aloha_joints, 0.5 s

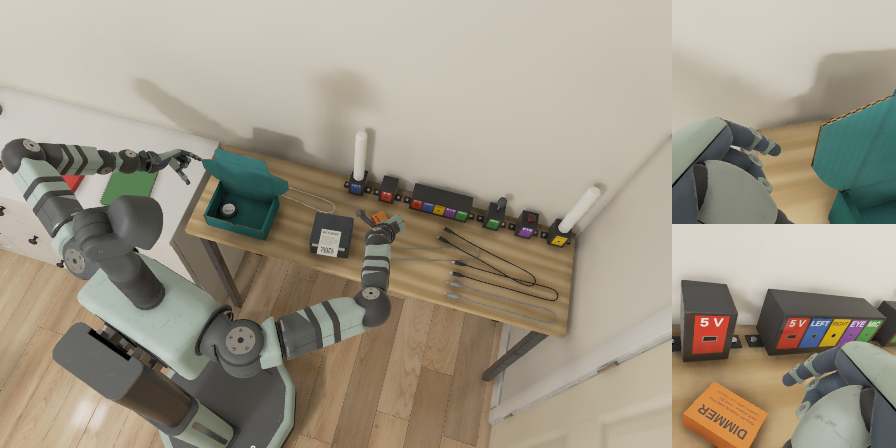R joints 85 43 66 74 22 20 -22, 664 -267 63, 26 40 -88, 85 -52 1, 49, tips 13 -3 105, 13 81 105, 5 36 62, -8 34 55. L joints 141 67 -7 109 -14 -4 -20, 482 326 132, 16 -74 -65, -94 -33 14, 60, tips 13 10 103, 13 -89 104, 5 -37 62, -8 -34 56. Torso joints 765. Base. Camera -71 -525 1495, 40 24 -88, 52 -86 0
[2.458, 1.176, -0.126, 1.900, -0.247, -0.066, -0.350, 0.75, 0.013, 0.010, 0.103, 0.013, -0.089, 0.104, 0.005, -0.037, 0.062, -0.008, -0.034, 0.056, 1.483, 0.756, 1.158, 1.297, 0.389, 0.348, -0.389, 0.61, 0.013, -0.003, 0.105, 0.013, 0.081, 0.105, 0.005, 0.036, 0.062, -0.008, 0.034, 0.055, 0.765, 0.000, 0.000, 0.000]

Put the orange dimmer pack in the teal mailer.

[2.460, 1.176, -0.128, 1.901, -0.247, -0.065, -0.350, 0.75, 0.012, 0.010, 0.103, 0.013, -0.088, 0.104, 0.005, -0.037, 0.062, -0.008, -0.034, 0.056, 1.400, 0.628, 1.144, 1.113, 0.326, 0.303, -0.387, 0.62, 0.013, -0.004, 0.105, 0.013, 0.081, 0.105, 0.005, 0.037, 0.061, -0.008, 0.034, 0.056, 0.765, 0.000, 0.000, 0.000]
